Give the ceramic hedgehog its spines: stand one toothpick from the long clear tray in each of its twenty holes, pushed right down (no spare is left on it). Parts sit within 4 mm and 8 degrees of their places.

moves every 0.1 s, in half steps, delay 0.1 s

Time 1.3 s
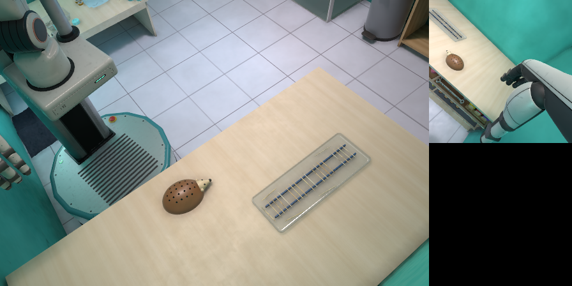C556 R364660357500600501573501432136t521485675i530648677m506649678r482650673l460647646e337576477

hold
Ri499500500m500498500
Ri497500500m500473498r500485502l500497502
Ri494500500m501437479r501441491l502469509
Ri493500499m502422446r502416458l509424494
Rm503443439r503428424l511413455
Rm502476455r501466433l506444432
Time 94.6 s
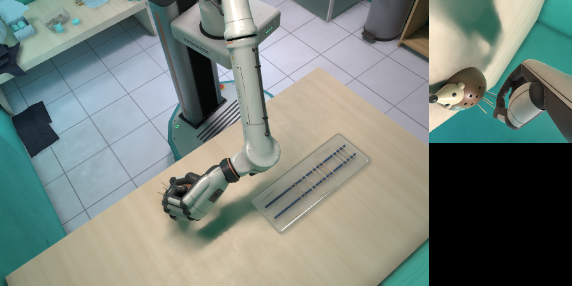C556 R444720354409526532473522406000t525559655i527573657m509562599r486558589l470557580e499620438

R502506505
R502506505
R502506505t502505497m500500501r500499501
R502506505
R502506505
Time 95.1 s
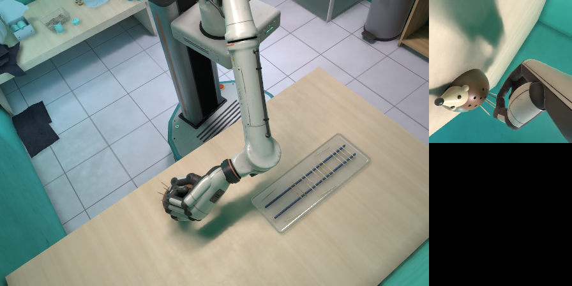C556 R445722355409526532473522406000t525559655i527573657m509562599r486558589l470557580e500620438

R500506504
R500506504
R499498502
R499494502
hold
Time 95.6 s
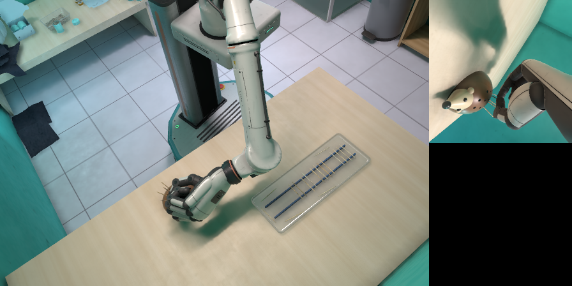C556 R445724355409526532473522406000t525559655i527573657m509562600r486557589l470557580e500621437

hold
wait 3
Rt501502499i500499500
Rt500499500i500501500
hold
Rt500498500i500502500
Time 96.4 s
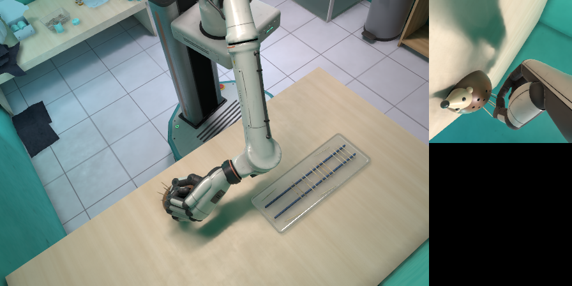C556 R445724355409526532473522406000t525559655i527574657m509562600r486557589l470557580e500621438

Rt500497500i500503500
Rt500495500i499505500m500500501r500500501l500500501
Ri499506500m500500503r500500502l500499502
Ri499504500r500500503l500500502
Rt500499499m500500503r500500503l500500502
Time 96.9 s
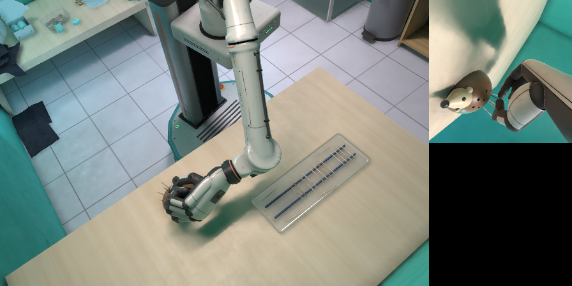C556 R445724355409526532473522406000t525553655i526580657m509562602r486557591l470556582e500621438

Rm500500502l500500502
Rm500500502
Rl501499501
R499494502
R497490501
R496480498
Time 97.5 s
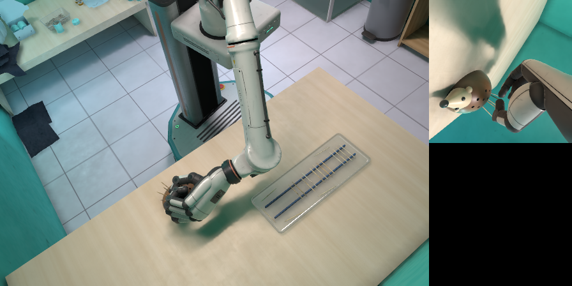C556 R445723355409526532473522406000t525553654i526581657m509562605r486557593l470555584e500621438

R495470497
R493466497
R493466497
R511466496494504493500
R536468499488510483500
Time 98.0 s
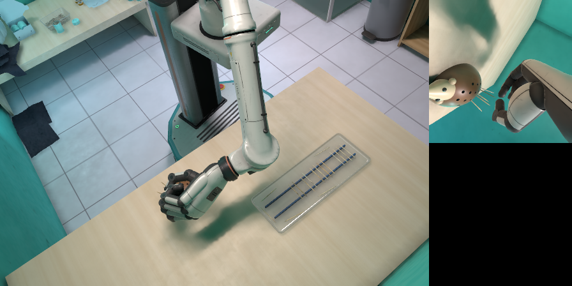C556 R444716354409527533473522406000t525553654i526581657m509562605r486557593l470555584e499618440

R556476502484514477500
R565486503481516474500
R567496507481516474500
R567498507481516474500
R569500508480518471500
